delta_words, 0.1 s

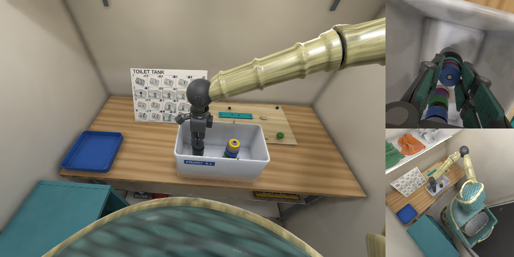R 23 526 400, 0 100 0, 16 0 99, 28. Base. Camera 703, 0 75 66, 100 0 0

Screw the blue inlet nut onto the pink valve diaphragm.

R right 1 down 2 near 1 cw 26 tipright 1 close 9 B500500500
